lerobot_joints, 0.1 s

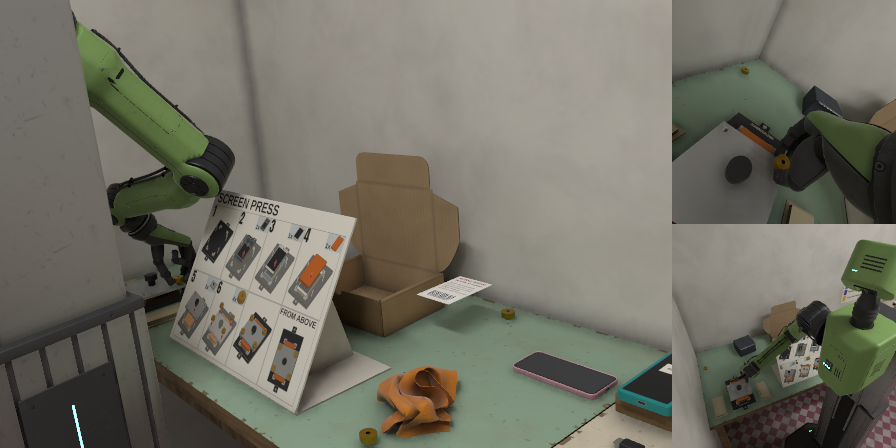R joints -25 39 105 -91 112, 256 -462 52, 0 -1 -100, -14 -99 1, 18, tips 14 32 124, 24 65 125, 6 64 125, -10 43 55. Torso joints 801. Base. Camera -1016 350 528, 67 -70 -26, -74 -66 -10
{"j1.pos": -24.7, "j2.pos": 38.8, "j3.pos": 105.3, "j4.pos": -90.9, "j5.pos": 111.8, "grip.pos": 18, "thumb_x.pos": 14.0, "thumb_y.pos": 31.7, "thumb_z.pos": 124.1, "index_x.pos": 24.0, "index_y.pos": 64.6, "index_z.pos": 125.4, "middle_x.pos": 6.2, "middle_y.pos": 64.1, "middle_z.pos": 125.1, "ring_x.pos": -9.9, "ring_y.pos": 43.1, "ring_z.pos": 55.3, "t1.pos": 800.9, "forward.pos": 0.0, "left.pos": 0.0, "turn_left.pos": 0.0}

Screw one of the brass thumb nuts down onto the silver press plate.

{"j1.pos": -24.7, "j2.pos": 38.7, "j3.pos": 105.3, "j4.pos": -90.8, "j5.pos": 111.7, "grip.pos": 23, "thumb_x.pos": 14.0, "thumb_y.pos": 29.2, "thumb_z.pos": 124.1, "index_x.pos": 24.0, "index_y.pos": 67.1, "index_z.pos": 125.4, "middle_x.pos": 6.2, "middle_y.pos": 66.7, "middle_z.pos": 125.1, "ring_x.pos": -9.9, "ring_y.pos": 43.1, "ring_z.pos": 55.2, "t1.pos": 800.8, "forward.pos": 0.0, "left.pos": 0.0, "turn_left.pos": 0.0}
